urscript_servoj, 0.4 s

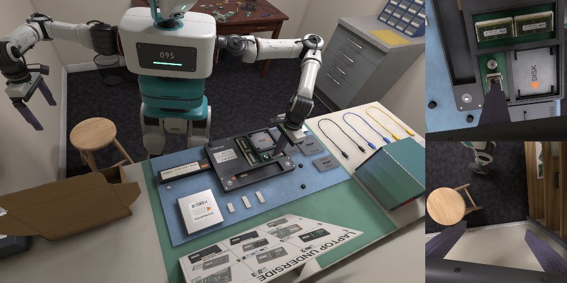R joints 105 116 -94 129 -89 101 -82, 230 -480 977, 0 0 -100, 100 9 0, 128. L joints 62 101 -74 120 -92 78 -47, 300 468 910, 0 1 -100, -93 -38 -1, 0. Torso joints 385. Base. Camera 851 117 1631, -63 8 -77, 0 100 9
servoj([1.8271, 2.0185, -1.6484, 2.2461, -1.5602, 1.7554, -1.4300]) # right
rq_move(0) # right
servoj([1.0901, 1.7569, -1.2946, 2.0970, -1.6047, 1.3582, -0.8278]) # left
rq_move(255) # left
set_torso([0.385])
set_base([0.000, 0.000, 0.0000])

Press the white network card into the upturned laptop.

servoj([1.8273, 2.0162, -1.6479, 2.2458, -1.5596, 1.7564, -1.4281]) # right
servoj([1.0832, 1.7498, -1.3035, 2.0935, -1.6054, 1.3408, -0.8274]) # left
set_base([0.000, 0.000, 0.0002])
